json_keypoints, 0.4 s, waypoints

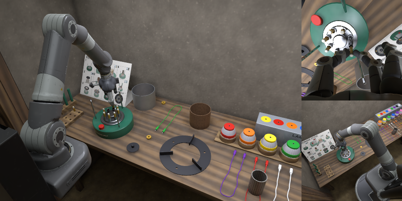R 604 164 955, 4 3 -100, 77 64 5, 7, tips 0 -17 175, 30 95 176, 0 13 178, -30 94 176. Base. Camera -260 -648 1764, 69 43 -58, 47 -88 -8
{"arm": {"points": [599.2, 160.4, 1075.3, 594.3, 155.9, 954.8, 614.6, 172.9, 956.2], "thumb": [0.0, -17.0, 175.4], "index": [30.3, 95.1, 176.0], "middle": [0.0, 12.9, 178.0], "ring": [-30.3, 94.2, 176.3]}, "base": [0.0, 0.0, 0.000]}

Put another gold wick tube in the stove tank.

{"arm": {"points": [599.6, 162.8, 1073.8, 596.2, 159.0, 953.5, 611.5, 171.9, 954.3], "thumb": [0.0, -9.7, 172.8], "index": [30.3, 95.0, 176.1], "middle": [0.0, 1.0, 173.2], "ring": [-30.3, 94.2, 176.7]}}
